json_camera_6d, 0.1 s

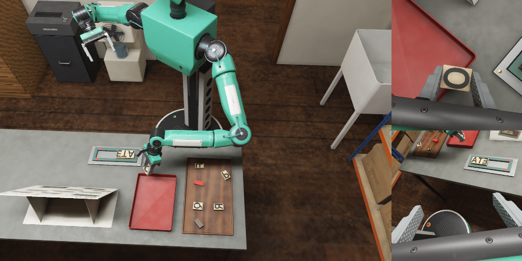R -469 -383 1484, 42 89 19, -89 45 -12, 110. L -238 187 1450, -32 74 59, -47 -66 59, 44. Base. Camera 1405, 0 -56 -83
{"right": {"position": [-0.469, -0.383, 1.484], "rotation": [0.193, 0.113, -0.975, -0.885, 0.448, -0.124], "gripper": 0.110}, "left": {"position": [-0.238, 0.187, 1.450], "rotation": [-0.824, 0.087, -0.560, -0.468, -0.662, 0.586], "gripper": 0.044}, "base": [0.000, 0.000, 0.000]}

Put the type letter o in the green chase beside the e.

{"right": {"position": [-0.469, -0.383, 1.484], "rotation": [0.194, 0.112, -0.975, -0.886, 0.447, -0.125], "gripper": 0.110}, "left": {"position": [-0.294, 0.163, 1.475], "rotation": [-0.863, -0.008, -0.505, -0.332, -0.744, 0.580], "gripper": 0.029}, "base": [0.000, 0.000, 0.000]}
